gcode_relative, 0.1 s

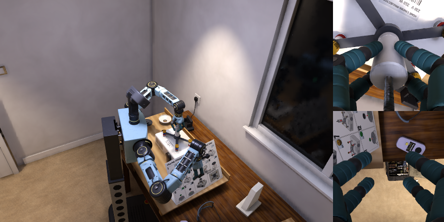R 335 -370 404, 0 0 -100, 20 -98 0, 38, tips 19 -27 131, 19 28 131, -19 27 131, -19 -27 131. L 402 152 298, 0 0 -100, -63 78 0, 12, tips 19 14 130, 19 -14 130, -19 -14 130, -19 14 130. Base. Camera -115 -1277 1607, 23 77 -60, 96 -27 3

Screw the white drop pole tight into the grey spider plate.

T1 G91 G1 X0.0 Y0.0 Z0.0 A0.0 B0.0 C0.0 S38.9
T2 G91 G1 X0.0 Y0.0 Z0.0 A0.0 B0.0 C4.2 S13.5
T2 M100 (thumb) 0.6 5.1 1.5
T2 M100 (index) -0.5 -8.2 3.0
T2 M100 (middle) -0.5 -8.1 3.0
T2 M100 (ring) -0.5 8.2 3.0
